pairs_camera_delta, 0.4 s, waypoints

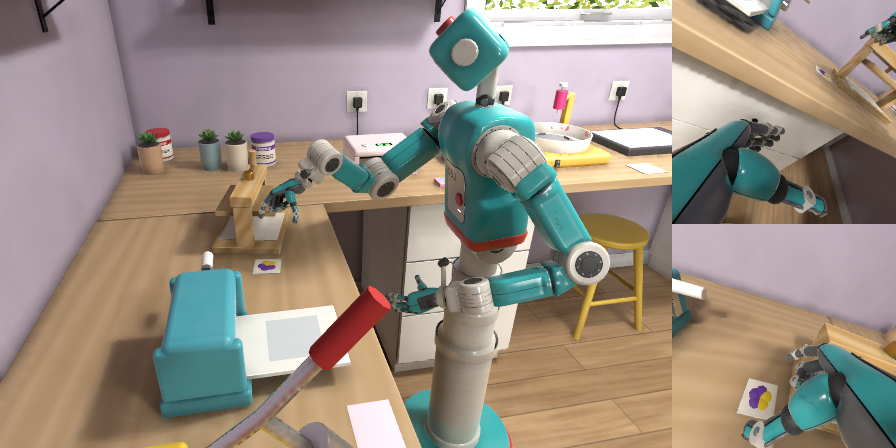R -124 -12 995, -15 99 -7, -96 -13 25, 46, tips 10 -7 79, 10 69 80, 4 29 49, -7 27 44, -14 25 39. L 145 137 1004, -38 -24 89, 83 -52 22, 63, tips 10 8 81, 14 -69 82, 3 -70 83, -8 -70 80, -19 -69 68. Camera 1360, 0 -89 -45

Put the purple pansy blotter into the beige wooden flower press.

R: position x=+0 y=+31 z=+16 grip=+1 thumb thumb_x=+0 thumb_y=+0 thumb_z=+0 index index_x=+0 index_y=+0 index_z=+0 middle middle_x=+0 middle_y=+0 middle_z=+0 ring ring_x=+0 ring_y=+0 ring_z=+0 little little_x=+0 little_y=+0 little_z=+0 | L: position x=+0 y=+36 z=+18 rotation rx=-0.1 ry=+0.0 rz=+0.0
